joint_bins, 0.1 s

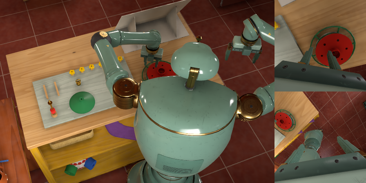R joints 123 57 -82 126 -110 133 -155, 340 -233 1170, 0 -1 -100, 0 -100 1, 110. L joints 94 34 -109 97 108 -83 83, 486 165 869, 1 0 -100, -8 -100 0, 48. Torso joints 325. Camera -683 128 2393, 54 5 -84, 12 -99 2

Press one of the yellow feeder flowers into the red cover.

128 128 128 128 128 128 128 255 127 135 129 123 129 127 114 112 128
